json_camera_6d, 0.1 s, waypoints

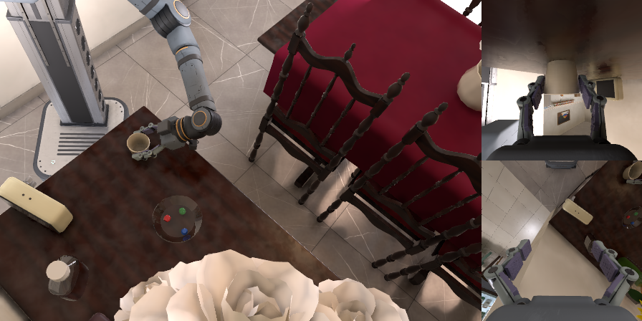R -558 -45 656, -14 43 89, 99 0 16, 106. L -293 -45 1114, -88 25 39, 7 90 -42, 61. Camera 1051, 14 -43 -89
{"right": {"position": [-0.558, -0.045, 0.656], "rotation": [-0.064, -0.903, 0.424, 0.988, 0.004, 0.157], "gripper": 0.106}, "left": {"position": [-0.293, -0.045, 1.114], "rotation": [0.462, 0.347, 0.816, 0.068, 0.903, -0.423], "gripper": 0.061}}

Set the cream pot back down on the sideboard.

{"right": {"position": [-0.558, -0.047, 0.656], "rotation": [-0.064, -0.903, 0.425, 0.988, 0.003, 0.156], "gripper": 0.106}, "left": {"position": [-0.293, -0.046, 1.115], "rotation": [0.473, 0.348, 0.809, 0.071, 0.901, -0.429], "gripper": 0.051}}
